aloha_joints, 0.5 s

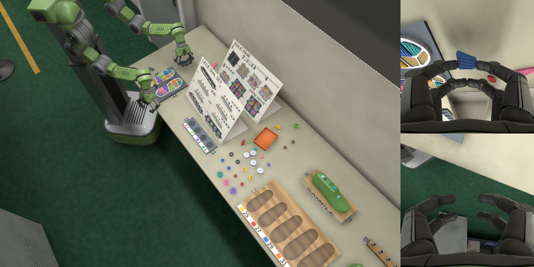R joints 18 -32 74 64 39 -135 53, 398 -350 68, -7 -18 -98, 92 -40 0, 36, tips 18 -26 131, 18 26 131, -18 26 130, -18 -26 131. L joints -17 8 36 64 144 124 9, 553 18 62, 10 -16 -98, 83 55 0, 26, tips 18 20 131, 18 -22 131, -18 -6 130, -18 7 130. Torso joints 776. Base. Camera 996 -1274 1593, -15 46 -88, 98 17 -8
[-0.302, 0.136, 0.628, 1.126, 2.513, 2.161, 0.165, 0.20, 0.018, 0.020, 0.131, 0.018, -0.022, 0.131, -0.018, -0.006, 0.130, -0.018, 0.007, 0.130, 0.310, -0.564, 1.286, 1.122, 0.674, -2.354, 0.919, 0.28, 0.018, -0.026, 0.131, 0.018, 0.026, 0.131, -0.018, 0.026, 0.130, -0.018, -0.026, 0.131, 0.776, 0.000, 0.000, 0.000]

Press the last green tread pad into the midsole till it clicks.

[-0.520, 0.325, 0.584, 0.880, 2.583, 2.158, -0.446, 0.09, 0.018, 0.017, 0.130, 0.018, -0.016, 0.129, -0.018, -0.004, 0.129, -0.018, 0.004, 0.129, 0.310, -0.566, 1.286, 1.123, 0.673, -2.355, 0.918, 0.29, 0.018, -0.026, 0.131, 0.018, 0.026, 0.131, -0.018, 0.026, 0.130, -0.018, -0.026, 0.130, 0.776, 0.000, 0.000, 0.000]
